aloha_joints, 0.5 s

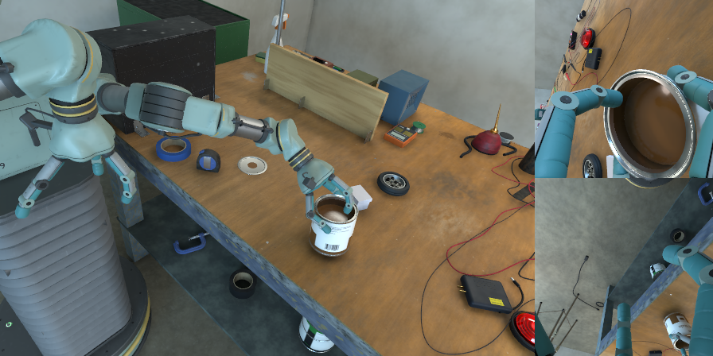R joints 121 4 -83 74 -112 134 117, 451 42 279, 0 0 -100, 0 100 0, 132, tips 0 -112 126, 48 28 147, -48 28 147. L joints 110 -2 120 79 114 62 127, 728 485 135, 85 10 -51, -15 -89 -43, 74, tips 0 59 146, 9 -5 138, -54 -38 145. Torso joints 295. Camera 947 -125 722, -47 61 -64, 73 68 11
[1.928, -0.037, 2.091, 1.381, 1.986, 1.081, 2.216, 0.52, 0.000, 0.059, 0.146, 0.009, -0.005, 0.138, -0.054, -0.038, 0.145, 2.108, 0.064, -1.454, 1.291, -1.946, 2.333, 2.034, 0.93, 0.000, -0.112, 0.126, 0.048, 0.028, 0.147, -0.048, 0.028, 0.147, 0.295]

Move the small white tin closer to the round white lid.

[2.045, -0.150, 2.092, 1.757, 1.902, 1.255, 2.031, 0.41, 0.001, 0.021, 0.139, 0.009, -0.005, 0.138, -0.013, 0.011, 0.130, 2.109, 0.065, -1.453, 1.294, -1.946, 2.334, 2.036, 0.93, 0.000, -0.111, 0.126, 0.048, 0.028, 0.147, -0.048, 0.028, 0.147, 0.296]
